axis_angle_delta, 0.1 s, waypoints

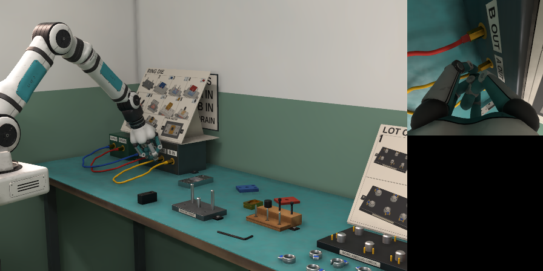R 731 -8 57, 40 -9 -91, 6 -99 13, 3, tips 0 -4 140, -22 7 85, -8 3 131, -6 15 141, 14 6 110. Base. Camera -869 -1454 531, 79 59 -18, 60 -80 -1

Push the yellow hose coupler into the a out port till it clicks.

position: -0.1 0.0 0.0; rotation: 0.30 0.58 -0.76 0.3; gripper: 1.4; thumb: 0.0 -1.2 0.2; index: 0.2 0.0 0.8; middle: 0.4 -0.4 0.0; ring: -0.6 0.7 0.0; little: 0.6 0.1 -1.3
base: 0.0 0.0 0.0
